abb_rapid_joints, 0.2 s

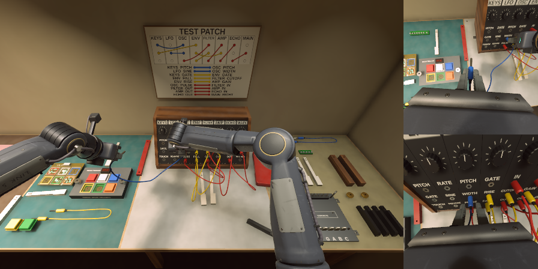R joints -11 69 40 69 95 -63 71, 626 79 131, 48 0 -88, 0 -100 0, 24. L joints 81 29 92 110 121 -50 19, 484 303 260, 52 -10 -85, -18 -98 0, 12. Torso joints 545. Base. Head 0 42. Camera 57 2 746, 74 0 -67, 0 -100 0
T_ROB_R: MoveAbsJ [-10.9,69.3,40.4,68.5,94.8,-63.1,71.2], vmax, fine, tool0;
T_ROB_R: g_MoveTo 24.0;
T_ROB_L: MoveAbsJ [81.2,28.9,92.0,110.4,120.9,-50.1,18.9], vmax, fine, tool0;
T_ROB_L: g_MoveTo 12.1;
Set_torso [545.4];
Set_base [0.0,0.0,0.0];
Set_head [-0.1,42.0];

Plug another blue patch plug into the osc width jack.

T_ROB_R: MoveAbsJ [-11.1,64.3,43.6,70.6,100.1,-68.4,67.9], vmax, fine, tool0;
T_ROB_L: MoveAbsJ [77.0,28.4,88.8,109.7,120.2,-50.3,21.0], vmax, fine, tool0;
T_ROB_L: g_MoveTo 0.0;
Set_head [-0.2,42.0];
